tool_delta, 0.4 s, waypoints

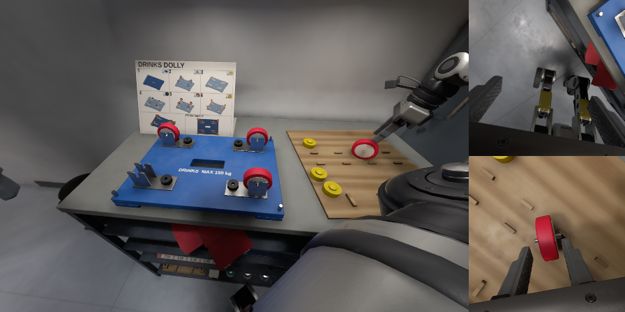R 473 291 427, -20 97 16, 62 0 78, 38. L -326 154 80, 0 100 0, 83 0 56, 110. Base. Head -34 42. Camera 1261, 0 67 74, 100 0 0

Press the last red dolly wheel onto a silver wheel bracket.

R500500534 L500500500
